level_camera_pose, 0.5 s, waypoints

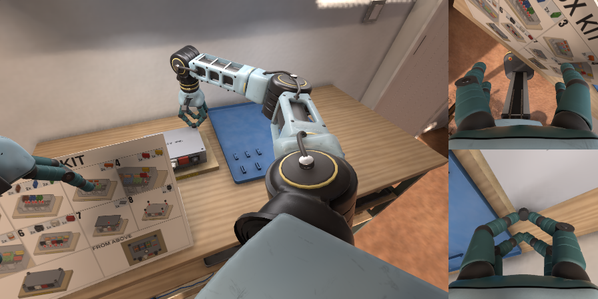R -107 445 594, 1 100 8, -99 0 11, 11, tips 18 -13 130, 19 14 130, -19 5 127, -19 -5 127. L -278 277 143, 0 100 0, 51 0 86, 112, tips 19 66 131, 19 -66 131, -19 -66 131, -19 66 131. Base. Head -59 45. Camera 543, 0 71 70, 100 0 0
R473611398501600508401500511011t500500500i500500500m500500500r500500500 L430569286500600500551500586112t500500500i500500500m500500500r500500500 B500500500 E500500

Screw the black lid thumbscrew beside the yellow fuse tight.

R474611398502600508403500524020t500496500i500504500m500507501r500494501
